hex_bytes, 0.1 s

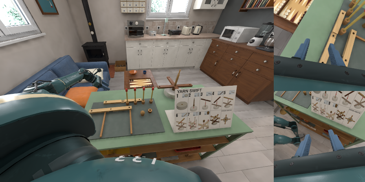R 599 276 81, -54 68 50, 69 0 73, 48. L -247 472 617, 64 74 23, 34 0 -94, 51. Base. Head 34 40. Camera 622, 0 64 77, 100 0 0

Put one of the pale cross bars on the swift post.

80080080080080080091780B88D8C477585C8898A5800800800800800
